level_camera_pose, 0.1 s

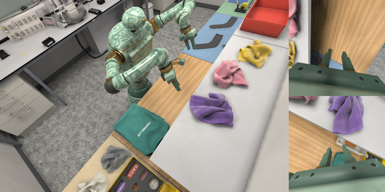R 107 644 484, 45 85 -28, -2 -31 -95, 34. L 251 682 849, 35 90 -26, -72 43 54, 32. Base. Camera 1054, -10 82 56, 99 12 0
R527661371545585472498469405034 L563671462535590474428543554032 B500500500

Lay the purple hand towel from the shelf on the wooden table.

R529660369547583470490472405034 L563670462
